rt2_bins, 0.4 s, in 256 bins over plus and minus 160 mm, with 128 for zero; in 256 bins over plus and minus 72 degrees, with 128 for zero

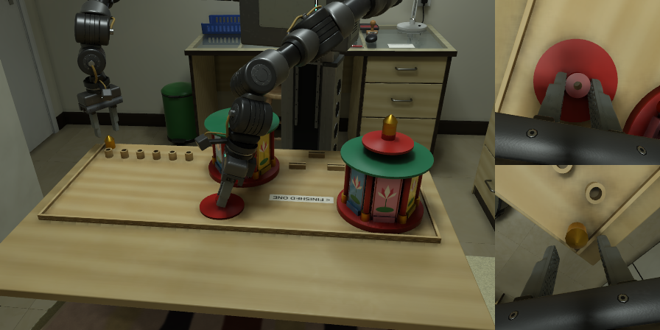R 571 -412 64, 0 0 -100, 94 -35 0, 46. L 726 41 33, 14 -31 -94, -91 -42 0, 27. Base. Camera 1472 455 595, -79 -37 -49, -40 91 -4

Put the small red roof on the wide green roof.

0 128 128 128 128 128 128 148 124 128 161 128 128 128 255 128 128 128
